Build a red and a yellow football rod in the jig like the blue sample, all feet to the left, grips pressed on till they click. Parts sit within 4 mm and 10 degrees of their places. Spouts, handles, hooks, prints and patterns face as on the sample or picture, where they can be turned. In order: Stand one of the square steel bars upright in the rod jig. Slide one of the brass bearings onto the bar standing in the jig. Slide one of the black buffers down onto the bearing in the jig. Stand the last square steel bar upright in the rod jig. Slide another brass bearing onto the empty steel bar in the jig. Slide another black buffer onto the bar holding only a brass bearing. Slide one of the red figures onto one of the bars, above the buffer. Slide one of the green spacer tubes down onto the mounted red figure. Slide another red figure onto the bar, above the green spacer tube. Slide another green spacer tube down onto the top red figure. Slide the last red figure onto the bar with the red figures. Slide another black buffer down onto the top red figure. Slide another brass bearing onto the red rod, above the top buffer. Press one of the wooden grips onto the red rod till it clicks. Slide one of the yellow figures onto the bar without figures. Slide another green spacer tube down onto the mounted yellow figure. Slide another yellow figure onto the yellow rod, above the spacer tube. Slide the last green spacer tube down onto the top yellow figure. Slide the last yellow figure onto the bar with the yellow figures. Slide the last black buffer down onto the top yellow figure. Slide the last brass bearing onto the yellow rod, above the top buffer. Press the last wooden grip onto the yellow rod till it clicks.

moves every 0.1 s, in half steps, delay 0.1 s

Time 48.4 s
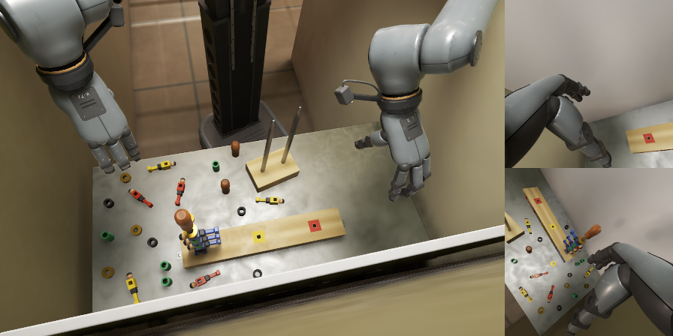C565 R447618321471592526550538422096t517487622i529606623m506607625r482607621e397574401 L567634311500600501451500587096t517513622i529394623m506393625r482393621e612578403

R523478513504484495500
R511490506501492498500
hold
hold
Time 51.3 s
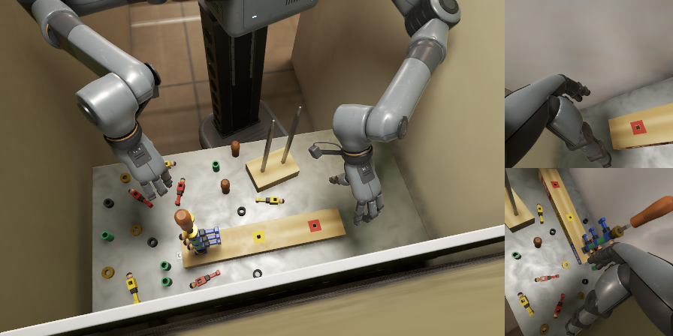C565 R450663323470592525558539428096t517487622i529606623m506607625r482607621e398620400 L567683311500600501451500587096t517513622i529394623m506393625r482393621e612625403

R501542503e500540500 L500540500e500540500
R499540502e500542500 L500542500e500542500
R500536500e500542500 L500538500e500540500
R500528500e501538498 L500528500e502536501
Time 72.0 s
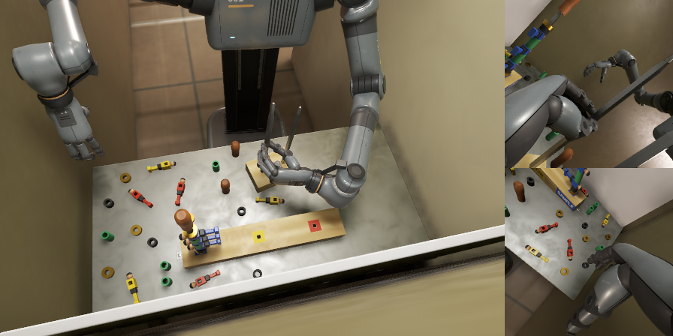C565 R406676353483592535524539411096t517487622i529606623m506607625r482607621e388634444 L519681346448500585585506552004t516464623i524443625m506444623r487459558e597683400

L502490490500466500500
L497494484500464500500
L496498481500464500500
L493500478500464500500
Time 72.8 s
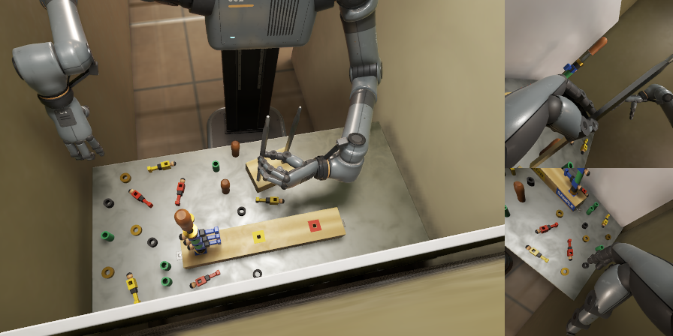C565 R406675353483592535524539411096t517487622i529606623m506607625r482607621e388634444 L517679336412501548548505588004t516464623i524443625m506444623r487458557e600688418

L490486464499464497500
L490482458499464497500
L493484450501464498500
L499488442500464500500
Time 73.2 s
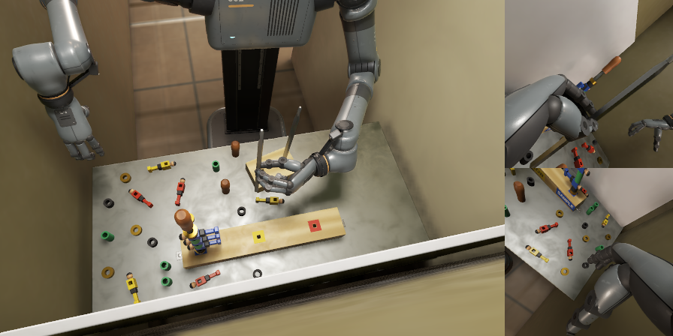C565 R406675353483592535524539411096t517487622i529606623m506607625r482607621e388634444 L514677327403503523523504597004t516464623i524443625m506444623r487458557e599689422

L502494432500464500500
L505504425499466502500
L508512424501466503500
L509520424501464503500
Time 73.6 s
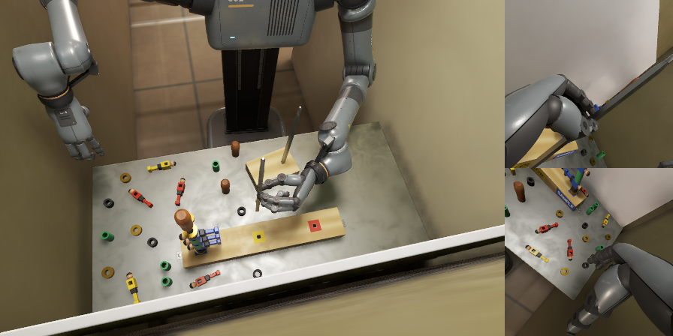C565 R406675353483592535524539411096t517487622i529606623m506607625r482607621e388634444 L515677311400503498498504600004t516464623i524443625m506444623r487458557e596690420

L509524431499466502500
L506526451499474502500e448514497
L504524474502482501500e464510504
L502516490502490501500t505481493m500508496r500499499
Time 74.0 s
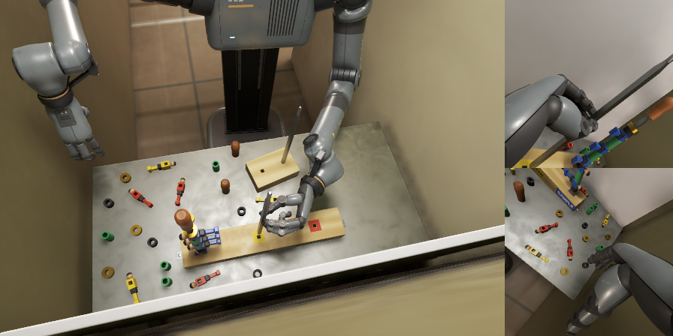C565 R406676353483592535524539411096t517487622i529606623m506607625r482607621e388634444 L517681298403501477477504597004t516464623i524443625m506444623r487458557e585693418

L498506499500496500500
hold
hold
L502506494
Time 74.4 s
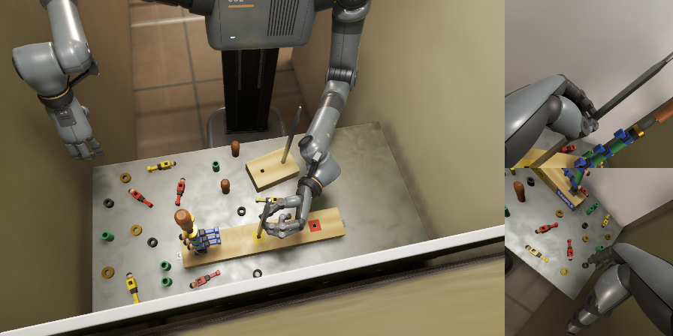C565 R406675353483592535524539411096t517487622i529606623m506607625r482607621e388634444 L517683297403502474474504596004t517464623i524443625m506444623r486457556e582694419

L504514491
L503514493
L501508498
L500504500
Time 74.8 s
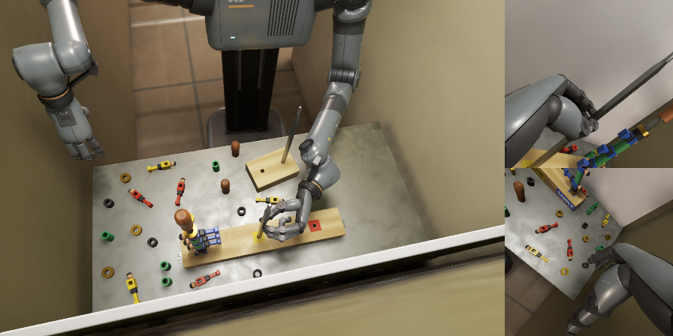C565 R406675353483592535524539411096t517487622i529606623m506607625r482607621e388634444 L517685296403501474474504597004t517464623i524443625m506444623r486457556e584693417

L499504502
L502508501
L502510501
hold
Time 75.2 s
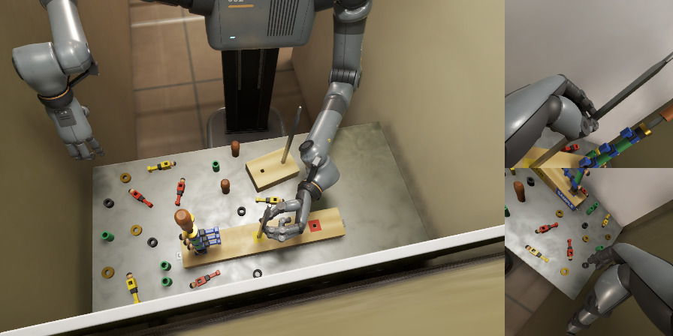C565 R406676353483592535524539411096t517487622i529606623m506607625r482607621e388634444 L517687296403502474474504596004t517464623i524443625m506444623r486457556e585693417

hold
hold
hold
L497514503498504499500
L496532505496506499500
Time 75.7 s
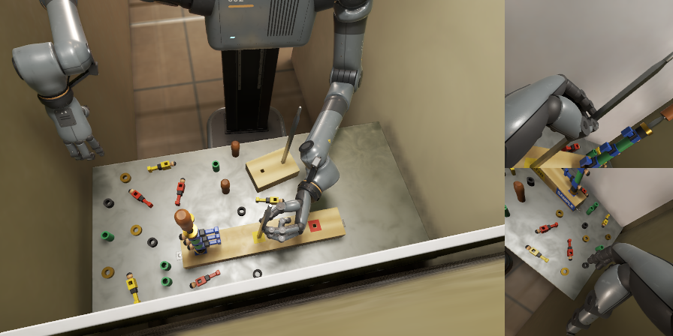C565 R406676353483592535524539411096t517487622i529606623m506607625r482607621e388634444 L517688296403501474474504597004t517464623i524443625m506444623r486457556e585693417

L500540504496504499500
L503536503e552470470
L502526501e518488487
L500514500e491506501
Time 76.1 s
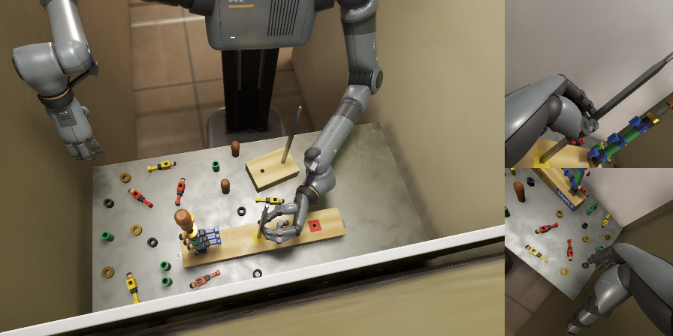C565 R406675353483592535524539411096t517487622i529606623m506607625r482607621e388634444 L517696297403502477477506597004t517464623i524443625m506444623r486457556e597687411

Le490508505
hold
hold
hold
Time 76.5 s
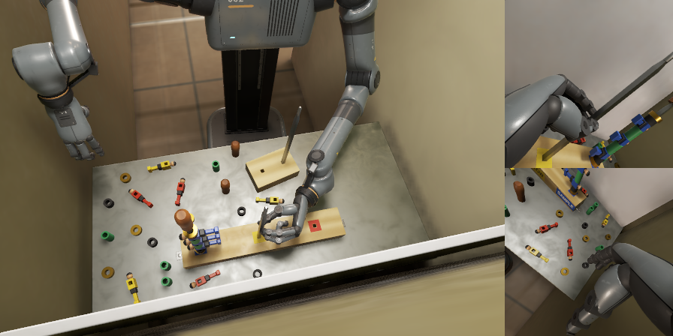C565 R406675353483592535524539411096t517487622i529606623m506607625r482607621e388635444 L517697297403502477477506597004t517464623i524443625m506444623r486457556e596688412

Rm500493500r500499500
Rm500467495r502480501
Ri500499500m500444474r504448488
Rm500448458r505437459
Rm500470460r503456448
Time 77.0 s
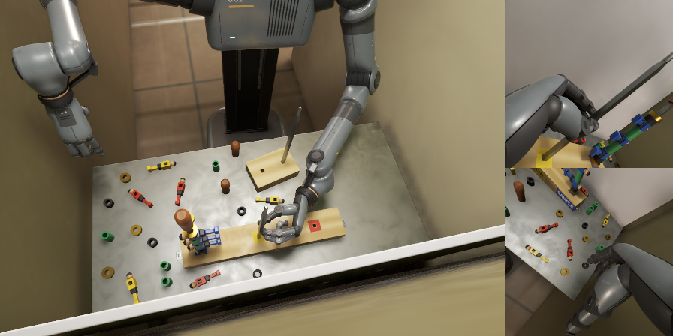C565 R406676353483592535524539411086t517487622i529606624m506574619r484584621e388635444 L517697297403502477477506597004t517464623i524443625m506444623r486457556e596688412

Rr501483459
Rm500497492r500498482
Rm500499494r500500494
R503502497t500502501i499492502m500500496 L499500502t503486495i499509497m500506497
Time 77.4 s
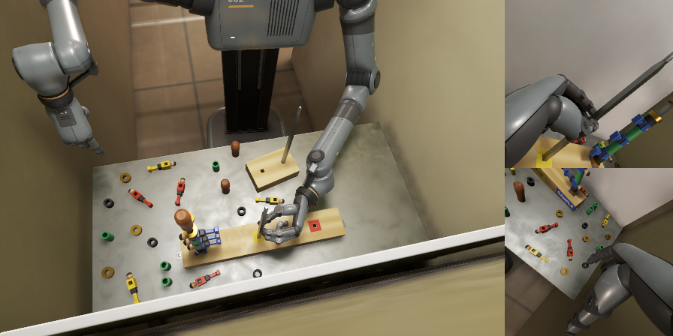C565 R406675353483592535524539411071t517487622i529605624m506544579r487540569e388635444 L517697297403502477477506597004t517464623i524443625m506444623r486457556e596688412

R518520486498500493500t500508502i499487502 Lt501495499i500503499m500502499
R535538469496500488500t500511502i499484501 L502500501t500501500i500499500m500499500
R549556456494500483500t500511501i499489500 L512496502t500501500
R556566449493502478500t500512500i499490500 L525494503t500501500i500498500m500498500
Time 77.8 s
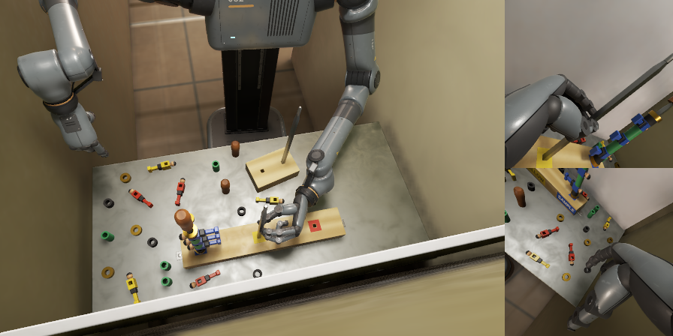C565 R410680350487593534526537411058t517494624i528593625m506544575r487540567e388635441 L517697297403502477477506597006t517466624i524443625m506444623r486457556e596688412

R559572447492504476500t500510500i500496500 L548508503503498493500t501502500i500497500m500497500e540482507
R560570448491506473500t500510500i500496500 L570526503508498486500t500505500i501493500m500494501r500501502e547478511
R566566446488506470500t500504500i500496500m500500499r500500499 L583540502510496480500t500511500i501488500m500488501r500501505e533488525
R570560445487504472500t501515499i499483498m500500497r500500498 L588548504514494475500m500489501r500503507e519498535
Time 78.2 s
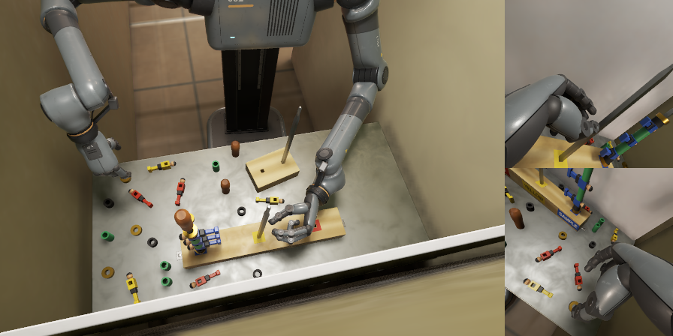C565 R423694339504595531529528409041t517507624i527584625m506544575r487540567e386636432 L527699297403508476476505597012t517468624i525439625m506440624r486457557e603686414

R571556442488498474500t500501500i500499500m500499500r500501500 L591544509514490473500r500502507
R572554440491492477500t500510499i499492499m500500499r500500499 L594536517514486473500r500501505
R574552436494488481500t499495500i501509501m500500502r500500501 L594522527516484476500r500500503
R575552437495486485500 L595506538516480476500m500499500r500500502
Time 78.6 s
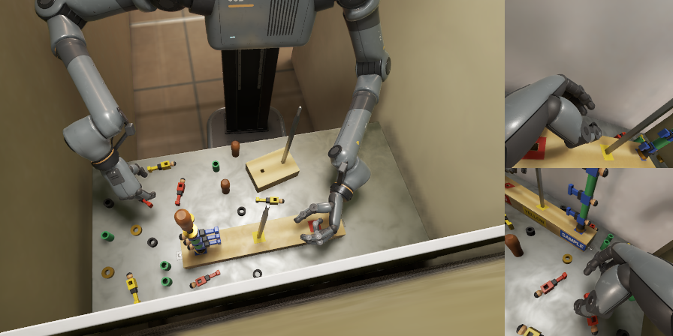C565 R438707326522594525534516408029t517514624i526577625m506543574r487540566e388645420 L546709300408528471470500595032t517478624i526429625m506429625r487460565e605686423

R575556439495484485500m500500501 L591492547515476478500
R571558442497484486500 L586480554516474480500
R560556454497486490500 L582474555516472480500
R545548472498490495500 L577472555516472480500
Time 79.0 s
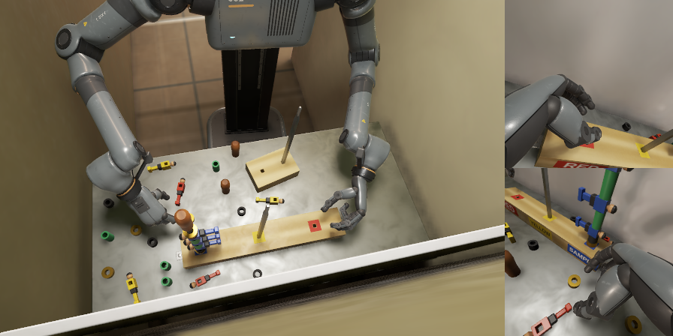C565 R454718313530592526546510412036t517511624i527582625m506544575r487540567e397659405 L567709309420547462454494589033t517478624i526429625m506429625r487460566e601689439

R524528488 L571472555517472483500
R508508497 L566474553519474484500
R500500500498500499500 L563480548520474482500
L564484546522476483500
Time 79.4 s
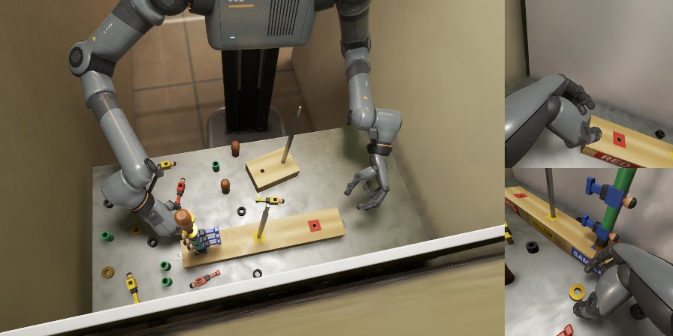C565 R460725309531591527550508414036t517511624i527582625m506544575r487540567e402665399 L584704321437562454435490576033t517478624i526429625m506428625r487460567e596689451

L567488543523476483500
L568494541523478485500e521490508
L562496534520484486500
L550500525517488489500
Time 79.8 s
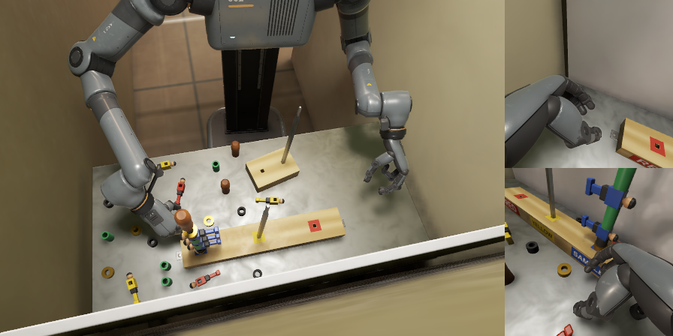C565 R460725309531591526550508414036t517511624i527582625m506544575r487540567e402665400 L599702330454576455421488560033t517478624i526429625m506428625r487460567e597688454

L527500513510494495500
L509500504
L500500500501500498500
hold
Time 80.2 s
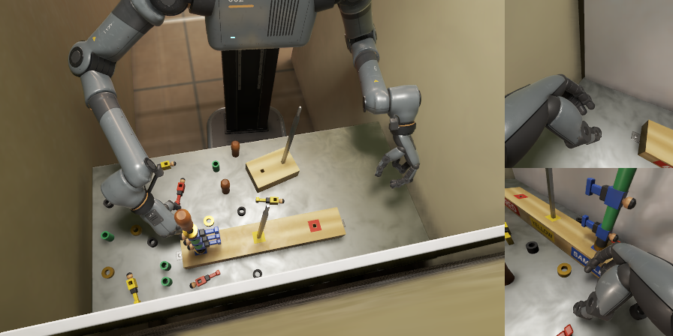C565 R460725309531591526550508414036t517511624i527582625m506544575r487540567e402665400 L607702334460582459417487555033t517478624i526429625m506428625r487460567e600686454

hold
R475498516500508500500
R447496531501518498500
R426490543501524498500
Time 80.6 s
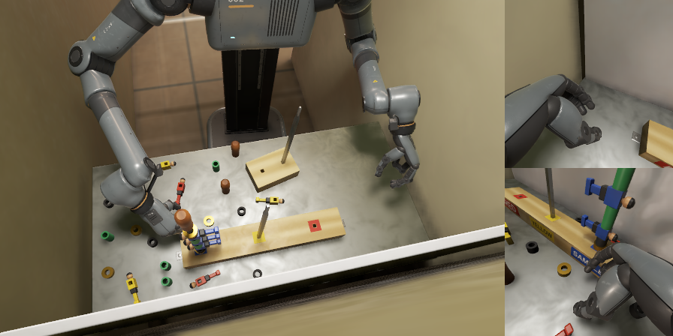C565 R458725310531591526548508413036t517511624i527582625m506544575r487540567e400664402 L607702334460582459417487555033t517478624i526429625m506428625r487460567e600686454

R416488547501526496500
R411488549503526497500
R411488548503526497500
R409492547501530496500
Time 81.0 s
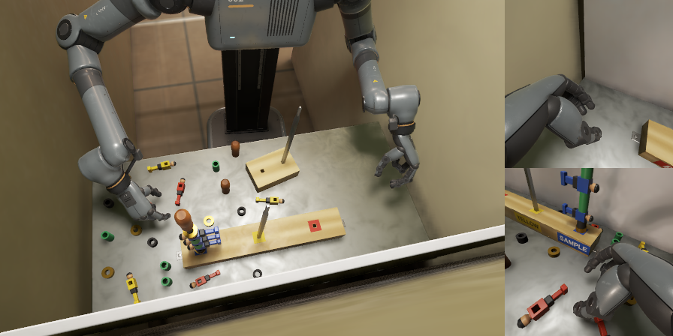C565 R441723320538590520531508405036t517511624i527582625m506544575r487540567e393657417 L606702334460582459417487555033t517478624i526429625m506428625r487460567e600686454

R409496549501532498500
R414500553502532501500
R418502559502532501500
R424502565499530502500
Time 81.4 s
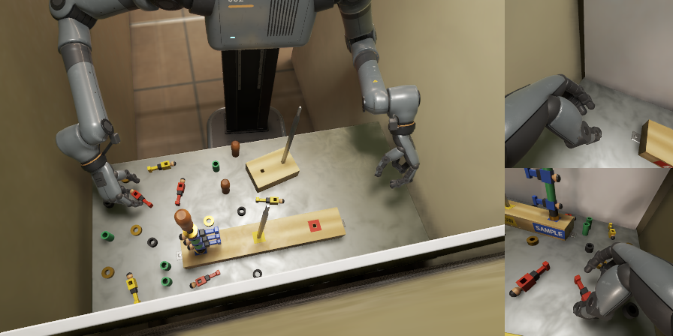C565 R422721330543590512509508401036t517511624i527582625m506544575r487540567e390649433 L606702334460582459417487555033t517478624i526429625m506428625r487460567e600686454

R429504567500528506500
R448514557500524506500
R469522542500518504500
R486518520501510503500 L501500498
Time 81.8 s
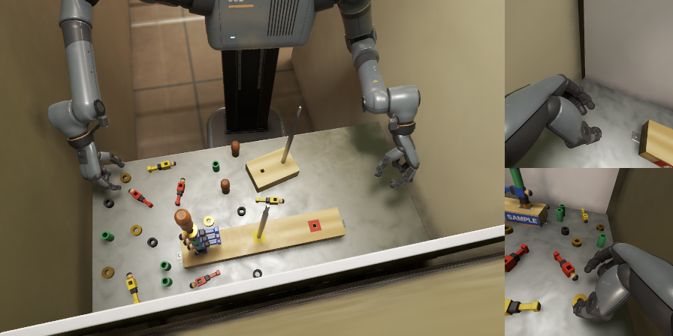C565 R407723343541591502488508401036t517511624i527582625m506544575r487540567e392644449 L607702334460582459417487555033t517478624i526429625m506428625r487460567e600686454

R496508505500504500500
hold
hold
R506514500t500504500i500498500
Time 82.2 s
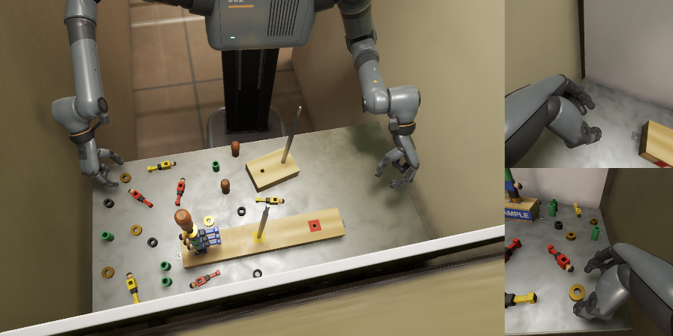C565 R405725345541591500483508402036t517511624i527582625m506544575r487540567e394645452 L607702334460582459417487555033t517478624i526429625m506428625r487460567e600686454

R513530501t500507500i499496500
R513534499
R509530499i499495500
R504524500t500503500i499494500
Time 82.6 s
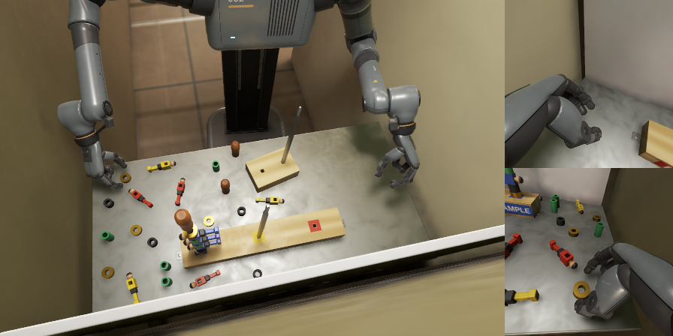C565 R407730345541591500483508402029t517516624i526579625m506544575r487540567e394648451 L607702334460582459417487555033t517478624i526429625m506428625r487460567e600686454

R502518501t500503500i499494499
R500512500t500503500i499493499
Rt500504500i499494500
R499504502t500504500
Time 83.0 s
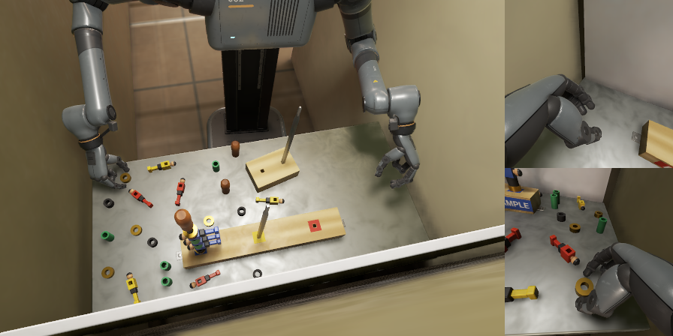C565 R407734345541591500483507402023t517519624i526573625m506544575r487540567e395650450 L607702334460582459417487555033t517478624i526429625m506428625r487460567e600686454

Rt500504500i499495500
Rt500504500i499493500
Rt500504500i499493500
Rt500501500i500498500
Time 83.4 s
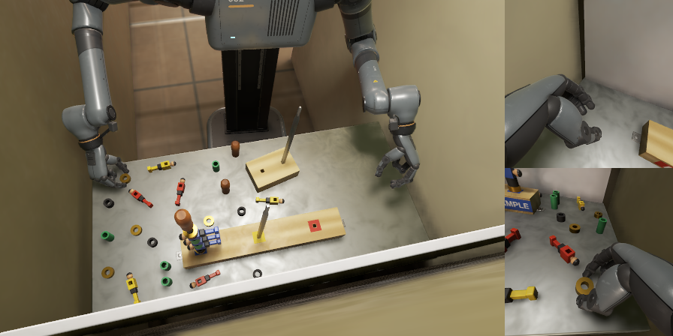C565 R407734344541591499483507402017t517523624i525569625m506544575r487540567e395651450 L607702334460582459417487555033t517478624i526429625m506428625r487460567e600686454

R500500504t501506499i500493498m500500499r500500499
R500492504t501513497i499487495m500500497r500500497
R502476501t502516495i499484494
R503462497t501511497i499490497m500500497r500500497
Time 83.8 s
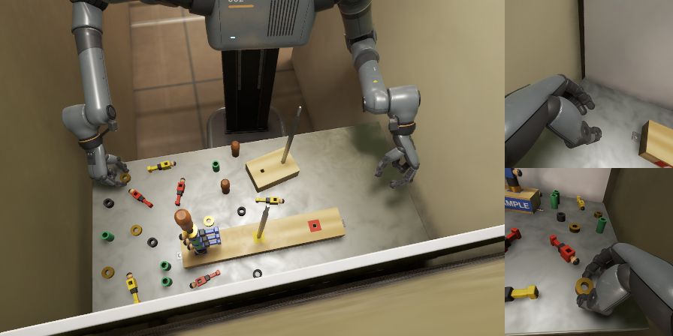C565 R407733345541591500483507402014t516524624i525566625m506544574r487540566e395650451 L607702334460582459417487555033t517478624i526429625m506428625r487460567e600686454

R516452487t502506499i500495499m500500497r500500497
R533446474502500501500t502508498i499493498m500500497r500500497
R553444462501502503500t502510498i499491497m500500497r500500497
R565444452t502512498i499489497m500500497r500500497
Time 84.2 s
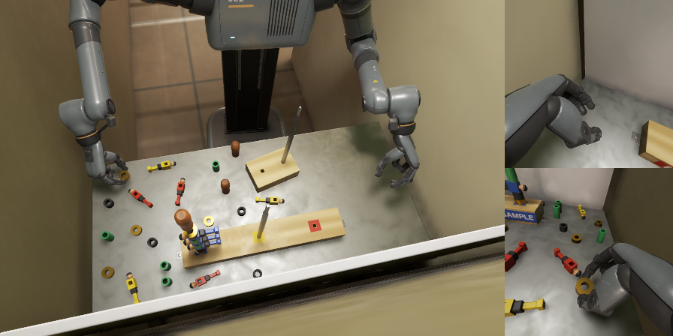C565 R411724342541591500483508402014t516524623i525566625m506544570r487540562e394647451 L607702334460582459417487555033t517478624i526429625m506428625r487460567e600686454

R574444447499502502500t502513497i499488496m500500497
R576444447t503515497i499486496m500500497r500501498
R577446450499502502500m500500497r500501498
R577446450499504502500
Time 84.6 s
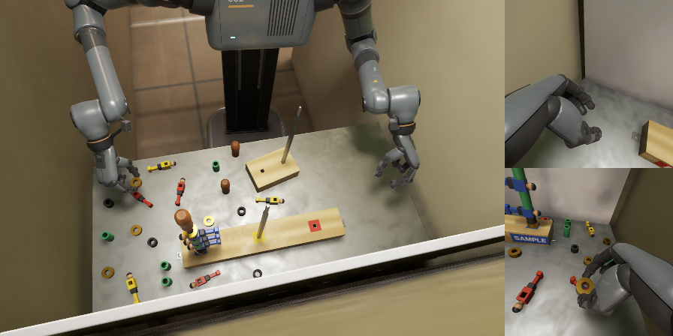C565 R426712332539592500481508402013t516525623i525566625m506544566r487540559e394653444 L607702334460582459417487555033t517478624i526429625m506428625r487460567e600686454

R578444453499506502500m500501498r500501499
R578442457499506502500
R579442461499506502500
R578440463499508502500
